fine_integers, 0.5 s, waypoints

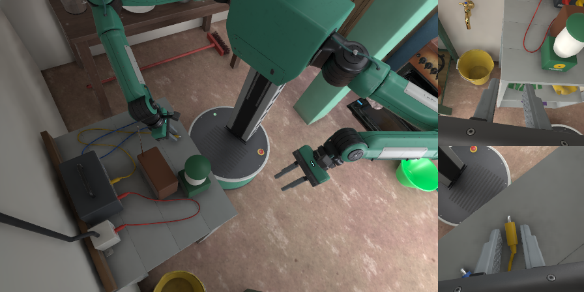R 473 -81 15, -34 37 -86, 73 69 0, 25. L 446 332 239, 64 -29 -71, -42 -91 0, 31. Base. Camera 833 242 923, -44 -16 -88, -63 76 18
47341,-8109,1542,-10433,-24299,-2835,2458,44644,33218,23869,27021,-5869,11069,3057,0,0,0

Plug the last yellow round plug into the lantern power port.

47327,-8062,1374,-10439,-24306,-2840,0,44626,33205,23874,27020,-5867,11068,3057,0,1,0
